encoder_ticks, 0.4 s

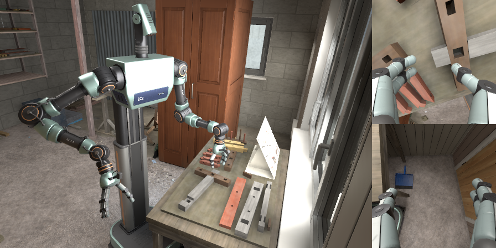R joints -43 62 127 10 -45 127, 379 -388 200, 59 -5 -80, 21 -95 22, 126, tips 0 -75 146, 12 74 147, -12 74 147. L joints -8 13 102 13 -94 82, 379 300 95, 1 0 -100, -18 -98 0, 62, tips 0 40 146, 12 -39 147, -12 -39 147. Torso joints 879. Base. Camera 1101 -767 915, -63 67 -40, 72 69 3
1553,2754,3490,2166,1541,3490,126,0,-75,146,12,74,147,-12,74,147,1962,2194,3212,2195,981,2984,62,0,40,146,12,-39,147,-12,-39,147,879,0,0,2048

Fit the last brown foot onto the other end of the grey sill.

1554,2753,3490,2166,1540,3489,126,0,-75,146,12,74,147,-12,74,147,1943,2331,3199,2329,1019,2803,62,0,40,146,12,-39,147,-12,-39,147,879,0,0,2048
